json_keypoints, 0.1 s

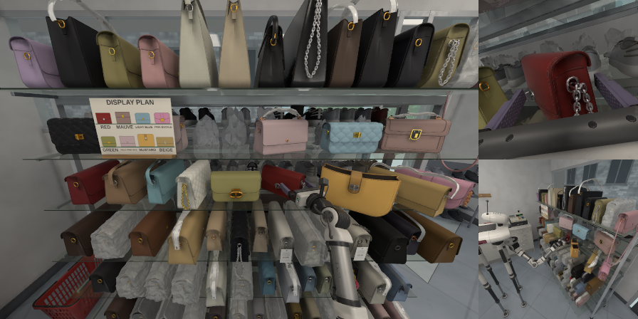R 909 -246 1181, 96 26 6, 26 -96 0, 110. Base. Head 0 17. Camera 264 0 1497, 96 0 -29, 0 -100 0
{"arm": {"points": [793.3, -277.9, 1173.3, 891.6, -183.6, 1181.1, 926.0, -308.9, 1180.7]}, "base": [0.0, 0.0, 0.000], "head": [-0.001, 0.299]}

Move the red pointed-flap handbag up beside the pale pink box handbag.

{"arm": {"points": [786.2, -249.7, 1173.2, 884.7, -155.5, 1181.1, 918.9, -281.0, 1180.7]}, "base": [0.0, -0.2, 0.000]}
